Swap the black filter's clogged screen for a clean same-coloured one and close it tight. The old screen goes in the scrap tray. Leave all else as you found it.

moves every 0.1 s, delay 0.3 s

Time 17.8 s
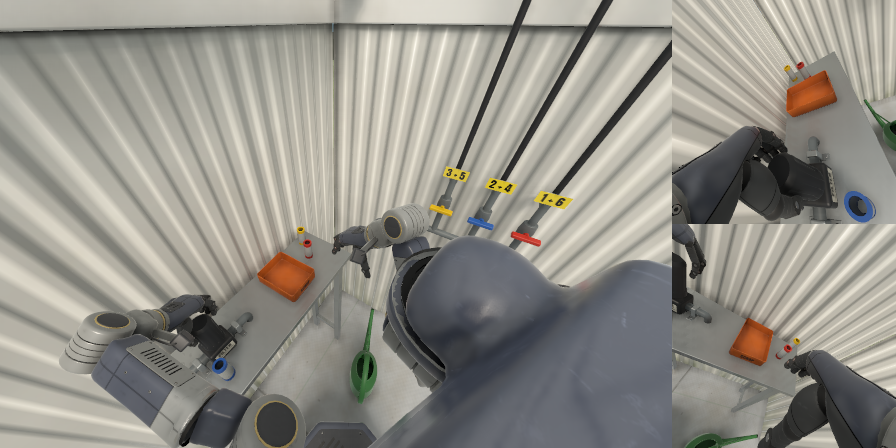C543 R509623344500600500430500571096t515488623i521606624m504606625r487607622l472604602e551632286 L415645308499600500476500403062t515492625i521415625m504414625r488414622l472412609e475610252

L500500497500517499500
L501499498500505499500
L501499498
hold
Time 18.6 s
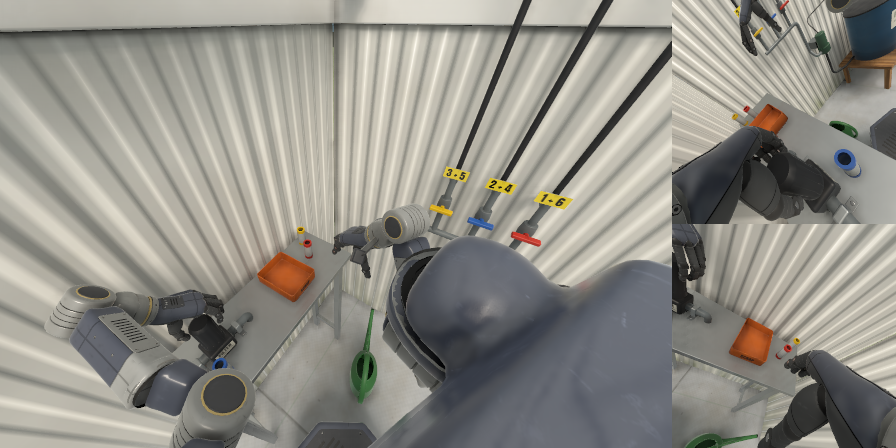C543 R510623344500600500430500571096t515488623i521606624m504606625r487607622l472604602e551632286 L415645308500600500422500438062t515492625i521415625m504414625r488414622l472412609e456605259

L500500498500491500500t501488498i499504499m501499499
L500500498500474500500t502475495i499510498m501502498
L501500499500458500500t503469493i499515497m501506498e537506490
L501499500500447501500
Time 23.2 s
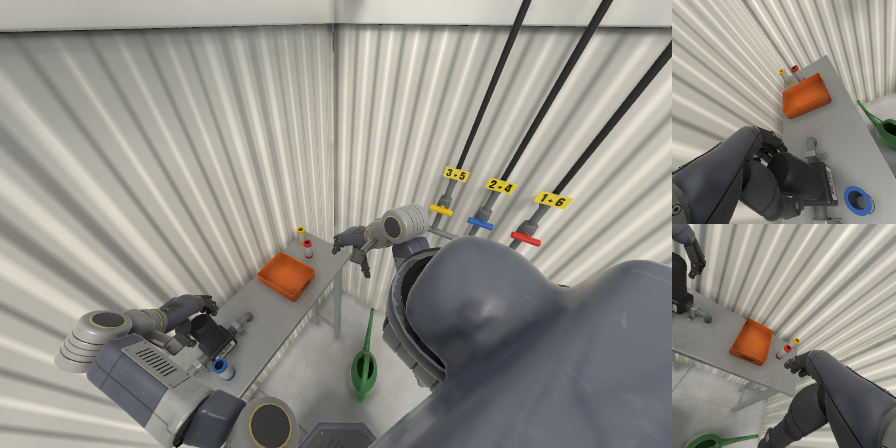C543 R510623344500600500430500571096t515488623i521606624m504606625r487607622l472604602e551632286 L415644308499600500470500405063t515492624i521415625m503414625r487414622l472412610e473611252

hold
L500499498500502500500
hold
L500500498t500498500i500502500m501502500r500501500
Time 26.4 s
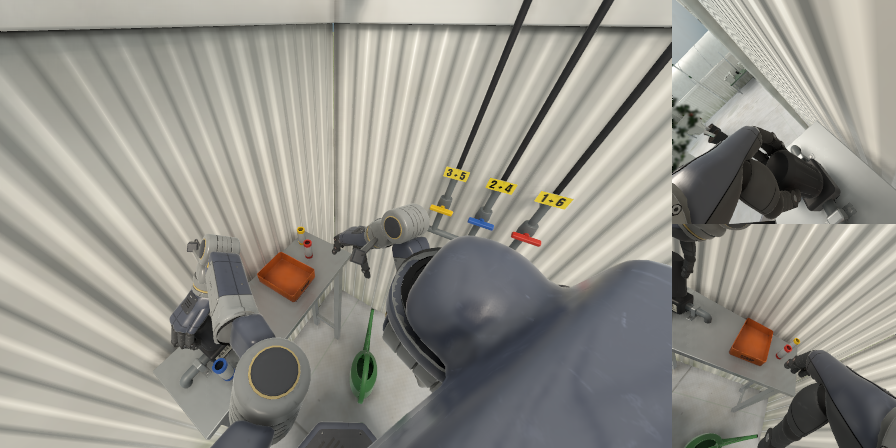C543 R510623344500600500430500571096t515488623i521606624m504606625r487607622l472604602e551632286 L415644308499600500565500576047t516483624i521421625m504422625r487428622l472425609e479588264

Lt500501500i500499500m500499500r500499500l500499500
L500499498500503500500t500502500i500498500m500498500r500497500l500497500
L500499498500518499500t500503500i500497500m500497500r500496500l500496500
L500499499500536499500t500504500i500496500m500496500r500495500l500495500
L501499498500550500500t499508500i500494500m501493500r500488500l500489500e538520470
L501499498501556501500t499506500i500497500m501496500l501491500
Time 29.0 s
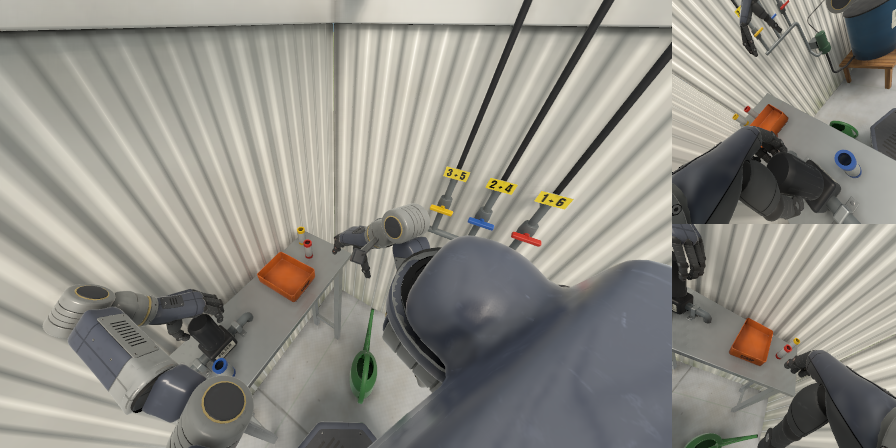C543 R510623344500600500430500571096t515488623i521606624m504606625r487607622l472604602e551632286 L415644308500600500422500438063t515492624i521414626m504414626r487414622l473413609e455608257

L500501499t500488500i500511500m500512500r500512500
Lt500502500i500501500m500506500r500505500
L500500498500490500500t500490499i500505499m500502499r500503500
L500500498500472500500t501477496i499511498m500505498
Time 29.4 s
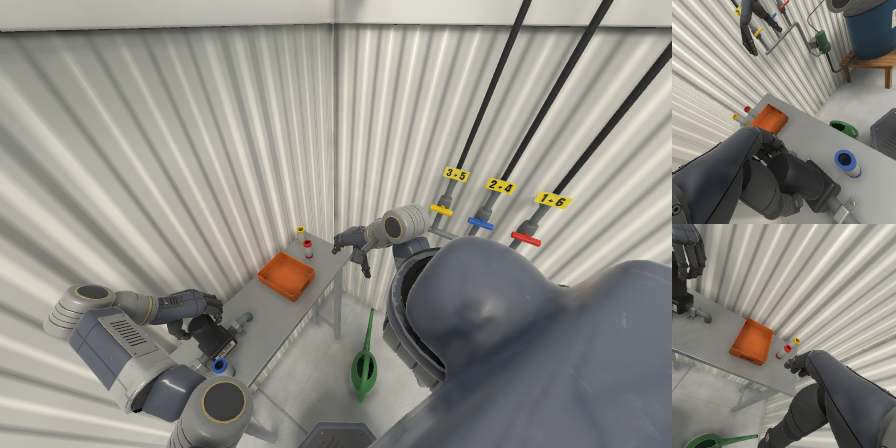C543 R510623344500600500430500571096t515488623i521606624m504606625r487607622l472604602e551632286 L415644308500600500422500437052t515488625i521421626m504421626r487420622l473421609e455608257

L500500498500456500500t503466492i499516497m500508497e537508488
L500500499500447500500t503468493
L500500499500442500500t503467492i499519496m500512497r500503500l500502500e550506479
L500499499500441500500t503468492
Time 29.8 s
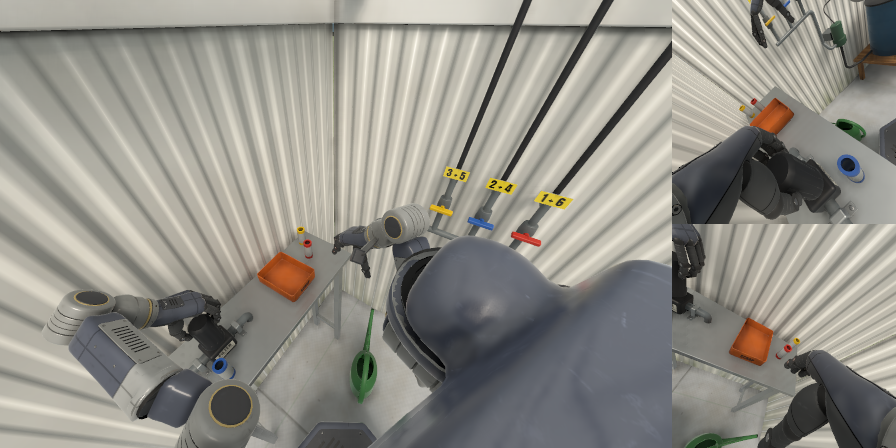C543 R510623344500600500430500571096t515488623i521606624m504606625r487607622l472604602e551632286 L415644308500600500435500424049t515487624i521422625m504423626r487427622l473425609e460609256

L500500499500443501500e547495480
L500500499500446501500
L500499498500449500500
L500500498500452500500
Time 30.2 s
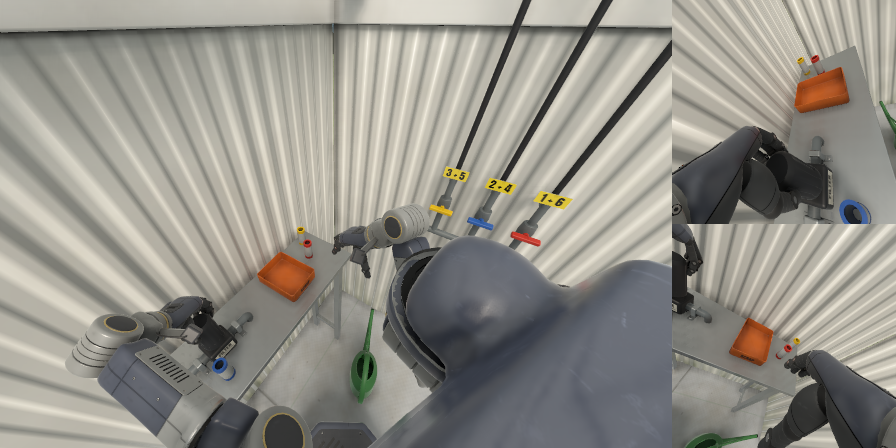C543 R510623344500600500430500571096t515488623i521606624m504606625r487607622l472604602e551632286 L415644308501600500513500401048t514485624i521422625m504422625r487429622l473427609e480612248

L500500498499454500500
L501500498499454500500
L501500499499453500500
L501500498499451500500
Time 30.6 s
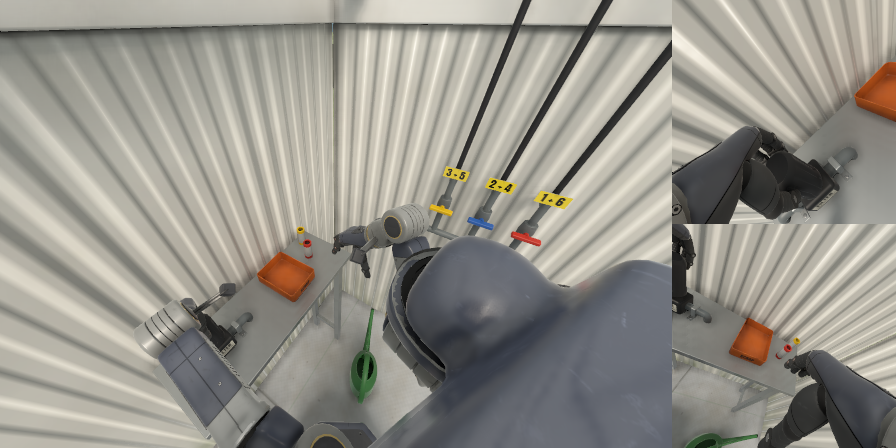C543 R509623344500600500430500571096t515488623i521606624m504606625r487607622l472604602e551632286 L415644308501600501579500438048t515484624i521422625m504422625r487430622l473427609e494606243

L501500498500447500500
L501500498500444500500e469475536
L500500498500448499500
L500500498500457499500
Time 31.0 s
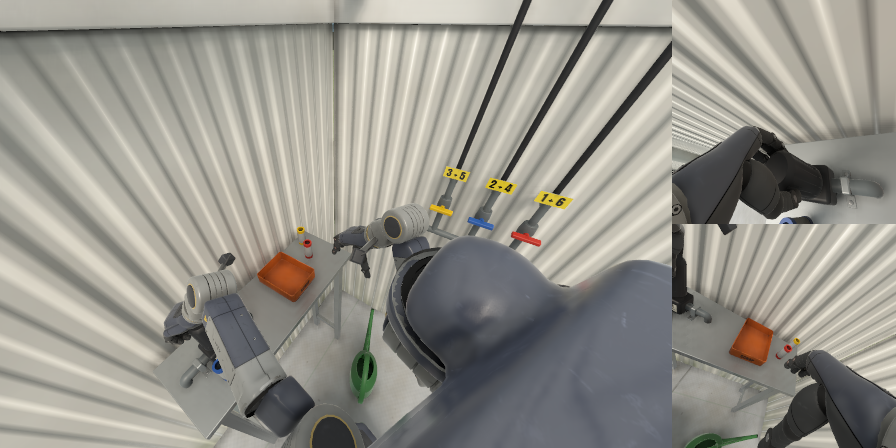C543 R509623344500600500430500571096t515488623i521606624m504606625r487607622l472604602e551632286 L415644308500600500600500504048t516484624i521422625m504422625r487430622l473427609e494599249

L501499498499475500500
L501499498500491500500
hold
L501500498500500499500
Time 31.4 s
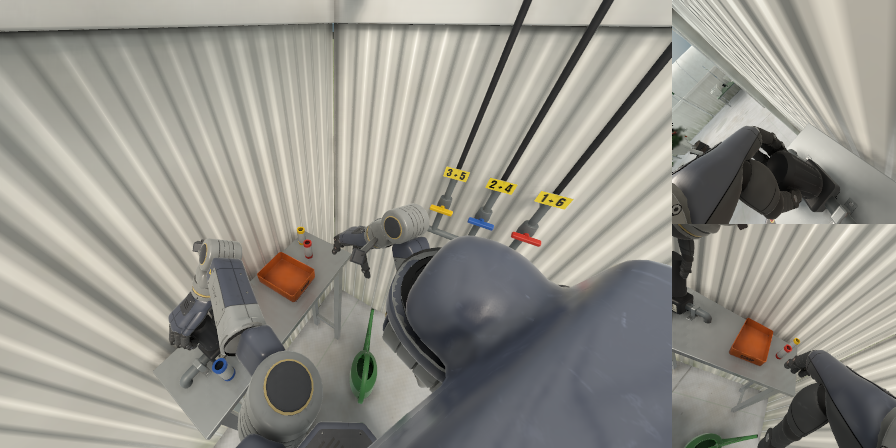C543 R510623344500600500430500571096t515488623i521606624m504606625r487607622l472604602e551632285 L415644308499600500571500571047t516484624i521422625m504422625r487430622l473427609e480590262

hold
hold
L501499498t500477495i499515498m501510498
L500498498t500492499i500505499m500503499
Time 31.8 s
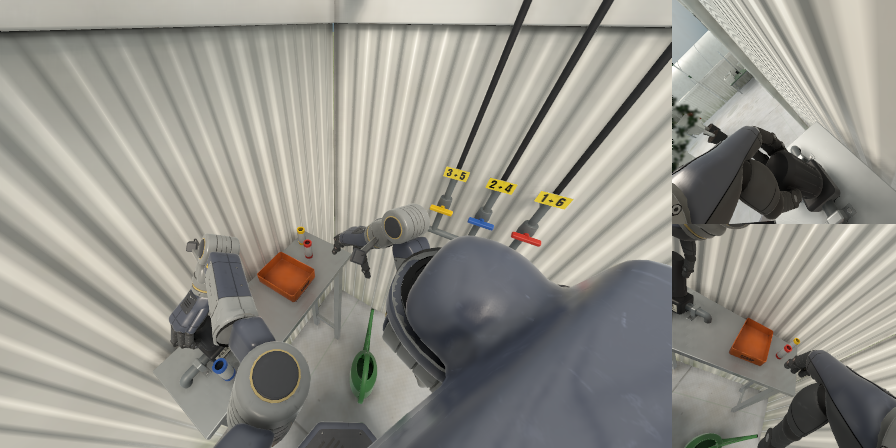C543 R510623344500600500430500571096t515488623i521606624m504606625r487607622l472604602e551632286 L415644308499600500565500576048t516484624i521422625m504422625r487430622l473427609e478589264

Lt500501500i500499500m500499500r500499500l500499500
L500498498500503500500t500502500i500498500m500498500r500497500l500497500
L501499499500518500500t500503500i500497500m500497500r500496500l500496500e517506490
L501499499501536500500t500503500i500496500m500496500r500495500l500495500
L501499498501550500500t499507500i500493500m500493500r500486500l500490500
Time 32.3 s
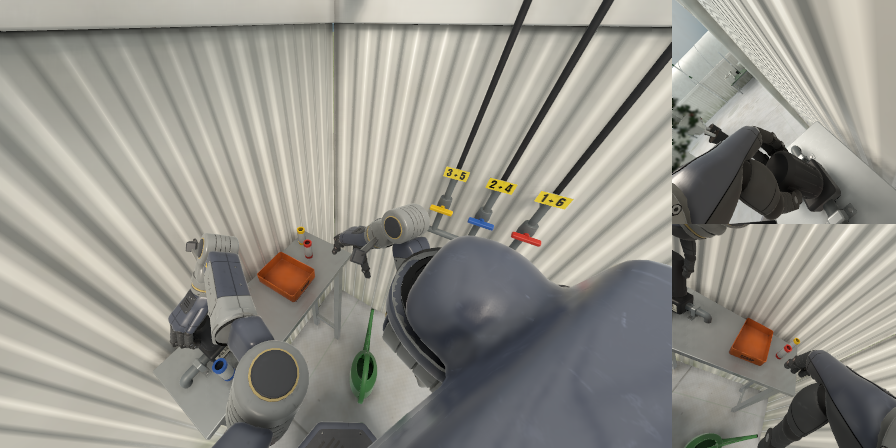C543 R510623344500600500430500571096t515488623i521606624m504606625r487607622l472604602e551632286 L415644308500600500565500576051t516486624i521420625m504421626r487430622l473427609e478589264

L500499498500556500500t499505500i500495500m500495500e533522467
L499499498500554501500t499502500i500499500m500498500
L499500498500550501500r500497499e511521475
L499500499500548501500l500498500e501522480
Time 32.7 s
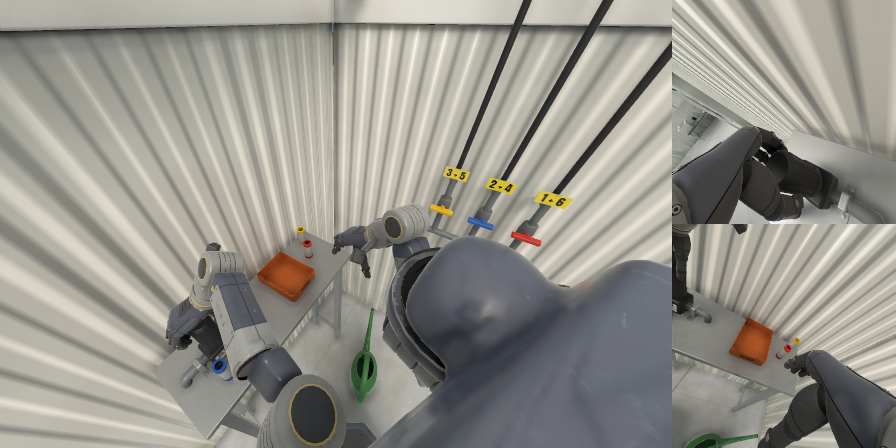C543 R510623344500600500430500571096t515488623i521606624m504606625r487607622l472604602e551632286 L415643308501600500596499528062t516491624i521414626m504415626r487419622l473418609e489595255

L499499499500547500500
L500499498500546500500
L500500498500547500500l500499500
L500500499500549500500l500499500
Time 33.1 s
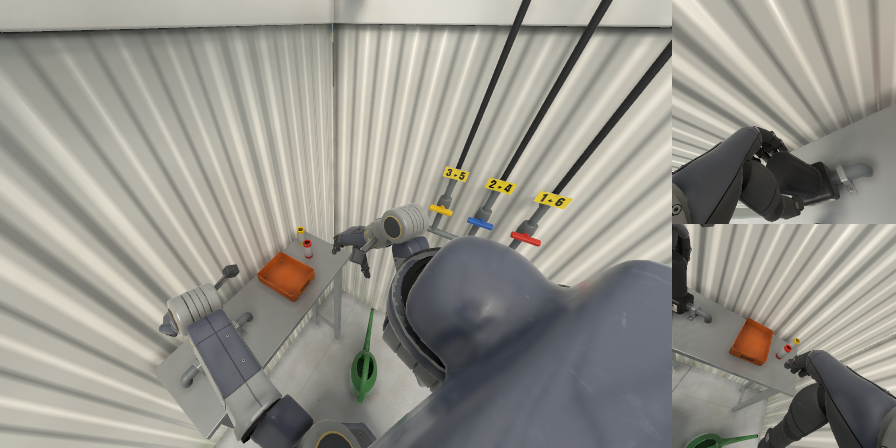C543 R509623344500600500430500571096t515488623i521606624m504606625r487607622l472604602e551632286 L415644308500600500589500455063t515492624i521415625m504415626r487414621l473414609e495604244

L501500499500552500500
L501500498500556499500e456506519
L501501498500559499500
L500500499500560499500e450489528
